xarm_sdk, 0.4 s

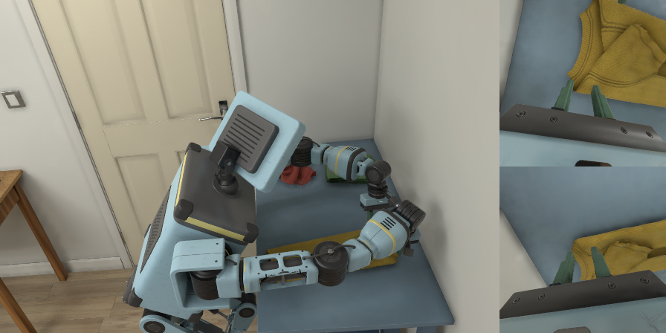R 662 -44 50, -9 20 -98, -99 -14 6, 32. L 644 102 45, -3 -22 -97, -99 -14 6, 34. Base. Camera 270 -1040 1157, -4 82 -57, 99 -2 -11
right.set_servo_cartesian([661.9, -44.4, 49.8, 176.4, 11.9, -82.6])
right.set_gripper_position(247)
left.set_servo_cartesian([644.1, 101.9, 44.9, 176.5, -12.4, -81.4])
left.set_gripper_position(264)
base.move(0.0, 0.0, 0.0)

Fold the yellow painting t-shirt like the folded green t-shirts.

right.set_servo_cartesian([662.8, -45.1, 39.9, 176.5, 11.9, -82.5])
left.set_servo_cartesian([643.6, 103.4, 36.0, 176.5, -12.3, -81.2])
base.move(0.0, 0.1, 0.0)
